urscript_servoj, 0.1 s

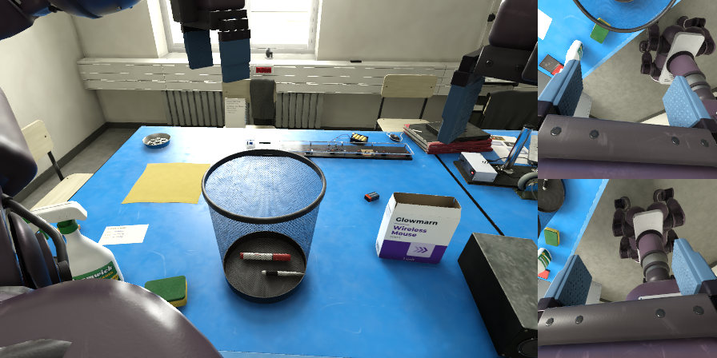R joints 107 29 -57 102 -74 105 -81, 451 85 527, 0 0 -100, 0 -100 0, 94. L joints -5 102 41 116 115 -108 29, 402 447 533, 0 -3 -100, -8 -100 3, 94. Torso joints 239. Camera 161 66 638, 55 61 -57, 74 -67 0
servoj([1.8715, 0.5080, -0.9923, 1.7757, -1.2918, 1.8285, -1.4125]) # right
rq_move(0) # right
servoj([-0.0949, 1.7759, 0.7125, 2.0223, 2.0135, -1.8800, 0.5138]) # left
rq_move(0) # left
set_torso([0.239])

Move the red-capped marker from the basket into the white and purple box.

servoj([1.8670, 0.5068, -0.9951, 1.7749, -1.2943, 1.8259, -1.4149]) # right
servoj([0.0169, 1.7704, 0.5768, 2.0212, 2.0053, -1.8591, 0.4794]) # left
set_torso([0.240])
